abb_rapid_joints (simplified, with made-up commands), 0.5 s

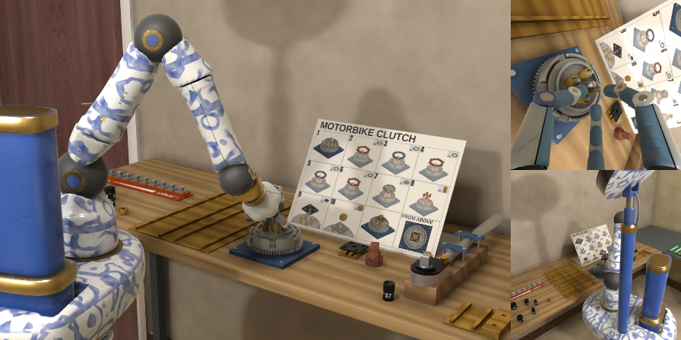R joints 80 25 -2 132 92 51 -90, 314 -378 99, 80 -15 -59, 11 -92 38, 27, tips 0 -22 147, 19 11 146, -19 11 146. Torso joints 537. Base. Camera -1280 -765 693, 92 25 -28, 26 -96 0
MoveAbsJ [80.1,25.0,-1.7,132.4,92.1,50.8,-90.4], v10, fine, tool0;
g_MoveTo 27.3;
Set_thumb [0.0,-21.9,146.6];
Set_index [18.6,10.5,146.2];
Set_middle [-18.5,11.2,146.1];
Set_torso [537.3];
Set_base [0.0,0.0,0.0];

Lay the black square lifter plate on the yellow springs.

MoveAbsJ [79.6,21.0,-2.1,132.2,88.9,50.8,-85.1], v50, fine, tool0;
g_MoveTo 52.9;
Set_thumb [0.0,-36.6,146.6];
Set_index [31.2,17.9,146.2];
Set_middle [-31.1,18.4,146.1];
